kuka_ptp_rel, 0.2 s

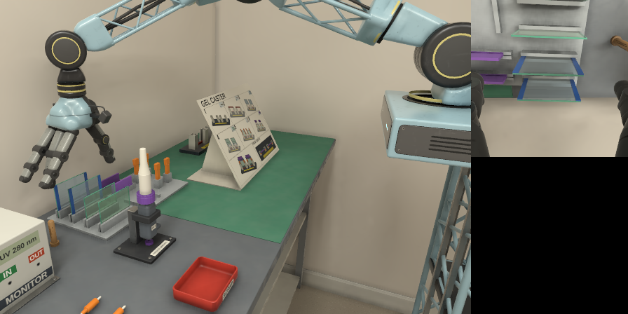R joints -1 66 40 66 -42 62 -41, 861 297 138, 1 0 -100, 12 99 0, 152, tips 0 -91 176, 30 123 159, 0 90 178, -30 124 157. Torso joints 648. Base. Camera 245 932 468, 30 -89 -34, -94 -33 3

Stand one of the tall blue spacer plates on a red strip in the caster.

PTP_REL {A1 -0.07, A2 0.15, A3 -0.08, A4 -0.05, A5 -0.04, A6 -0.12, A7 0.02}
SET_thumb({thumb_x 0.0, thumb_y 2.5, thumb_z 0.8})
SET_middle({middle_x 0.0, middle_y -3.7, middle_z 0.3})
